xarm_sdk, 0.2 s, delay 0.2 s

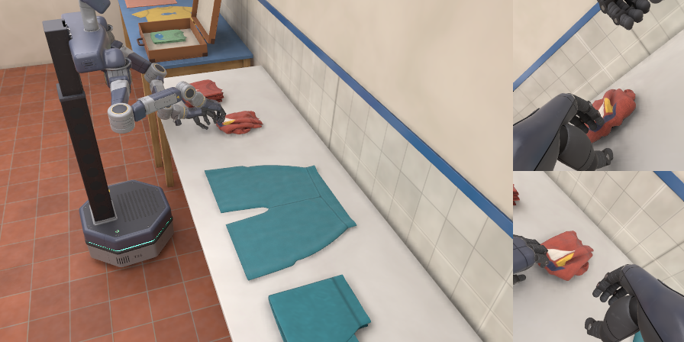R 446 -374 145, 8 3 -100, 98 16 9, 33, tips 15 23 124, 21 71 126, 4 71 125, -13 72 122, -27 73 110. L 477 -228 34, 57 -7 -82, -81 10 -58, 37, tips 15 -21 125, 21 -73 126, 4 -73 126, -12 -74 122, -28 -76 110. Base. Camera -110 -2049 1226, 33 71 -62, 91 -41 1
right.set_servo_cartesian([445.6, -374.0, 145.4, 175.0, -0.7, 99.4])
right.set_gripper_position(294)
right.move_thumb(14.5, 22.9, 124.3)
right.move_index(21.1, 71.1, 125.5)
right.move_middle(3.9, 71.2, 125.3)
right.move_ring(-12.7, 71.6, 121.6)
right.move_little(-27.2, 73.4, 109.5)
left.set_servo_cartesian([477.5, -228.1, 34.0, -144.7, 0.4, -97.1])
left.set_gripper_position(330)
left.move_thumb(14.9, -20.6, 124.7)
left.move_index(21.3, -72.8, 125.6)
left.move_middle(4.2, -73.0, 125.7)
left.move_ring(-12.5, -73.8, 121.6)
left.move_little(-27.6, -75.9, 109.6)
base.move(0.0, 0.0, 0.0)

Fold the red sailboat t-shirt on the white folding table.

right.set_servo_cartesian([455.9, -363.0, 124.5, 169.7, -1.2, 103.7])
right.set_gripper_position(331)
right.move_thumb(14.9, 20.3, 124.3)
right.move_index(21.2, 73.2, 125.5)
right.move_middle(3.9, 73.3, 125.3)
right.move_ring(-12.7, 73.4, 121.6)
right.move_little(-27.1, 75.2, 109.5)
left.set_servo_cartesian([479.2, -214.1, 41.5, -147.7, 1.0, -105.3])
left.set_gripper_position(357)
left.move_thumb(15.0, -19.3, 124.7)
left.move_index(21.3, -74.1, 125.6)
left.move_middle(4.2, -74.2, 125.7)
left.move_ring(-12.4, -75.0, 121.5)
left.move_little(-27.5, -77.2, 109.6)
base.move(-0.1, 0.0, 0.0)
